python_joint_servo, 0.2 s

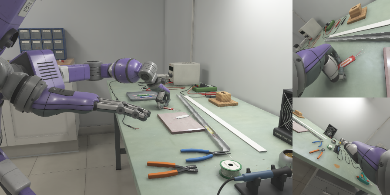R joints 114 33 -48 99 -114 66 -167, 649 -33 909, 27 26 -93, 68 63 37, 28, tips 55 104 74, 26 140 101, 5 153 102, -18 144 97. L joints -28 82 71 94 51 -88 83, 409 654 757, 0 0 -100, -6 -100 0, 8, tips 17 -29 107, 18 -60 108, 6 -44 74, -10 -40 66. Torso joints 189. Camera 964 -346 1111, -53 81 -25, 84 55 -1
right.servo_j([1.984, 0.582, -0.832, 1.726, -1.990, 1.160, -2.915])
right.gripper.move(0.028)
right.move_thumb(0.055, 0.104, 0.074)
right.move_index(0.026, 0.140, 0.101)
right.move_middle(0.005, 0.153, 0.102)
right.move_ring(-0.018, 0.144, 0.097)
left.servo_j([-0.490, 1.431, 1.242, 1.644, 0.884, -1.535, 1.450])
left.gripper.move(0.008)
left.move_thumb(0.017, -0.029, 0.107)
left.move_index(0.018, -0.060, 0.108)
left.move_middle(0.006, -0.044, 0.074)
left.move_ring(-0.010, -0.040, 0.066)
torso.move(0.189)

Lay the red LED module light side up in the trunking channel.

right.move_index(0.026, 0.143, 0.098)
left.servo_j([-0.492, 1.431, 1.238, 1.643, 0.884, -1.529, 1.453])
left.gripper.move(0.000)
left.move_thumb(0.018, -0.035, 0.104)
left.move_index(0.019, -0.055, 0.104)
left.move_middle(0.006, -0.044, 0.071)
left.move_ring(-0.010, -0.040, 0.063)
